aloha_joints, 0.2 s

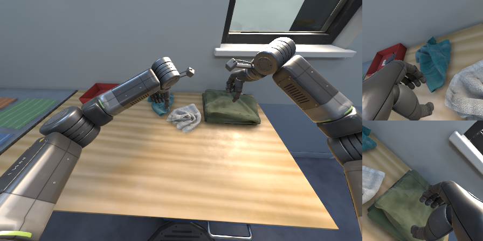R joints 89 40 -56 92 57 -87 37, 625 -214 967, 4 1 -100, 100 8 4, 52, tips 15 13 124, 21 80 125, 4 81 125, -12 81 122, -28 83 109. L joints 91 17 -69 82 40 -104 80, 629 94 914, 2 0 -100, -87 -49 -2, 43, tips 15 -18 124, 21 -76 125, 4 -76 125, -13 -77 122, -28 -78 109. Torso joints 186. Base. Head 1 36. Camera 162 1 1270, 70 2 -71, 2 -100 0
[1.592, 0.301, -1.198, 1.437, 0.699, -1.821, 1.401, 0.45, 0.015, -0.018, 0.124, 0.021, -0.076, 0.125, 0.004, -0.076, 0.125, -0.013, -0.077, 0.122, -0.028, -0.078, 0.109, 1.560, 0.705, -0.983, 1.599, 1.000, -1.510, 0.643, 0.54, 0.015, 0.013, 0.124, 0.021, 0.080, 0.125, 0.004, 0.081, 0.125, -0.012, 0.081, 0.122, -0.028, 0.083, 0.109, 0.186, 0.000, 0.000, 0.000, 0.019, 0.629]

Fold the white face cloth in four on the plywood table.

[1.588, 0.220, -1.219, 1.340, 0.670, -1.892, 1.535, 0.45, 0.015, -0.017, 0.124, 0.021, -0.076, 0.125, 0.004, -0.076, 0.125, -0.013, -0.077, 0.122, -0.028, -0.078, 0.109, 1.560, 0.705, -0.983, 1.598, 1.000, -1.509, 0.643, 0.54, 0.015, 0.013, 0.124, 0.021, 0.080, 0.125, 0.004, 0.081, 0.125, -0.012, 0.081, 0.122, -0.028, 0.083, 0.109, 0.186, 0.000, 0.000, 0.000, 0.019, 0.629]
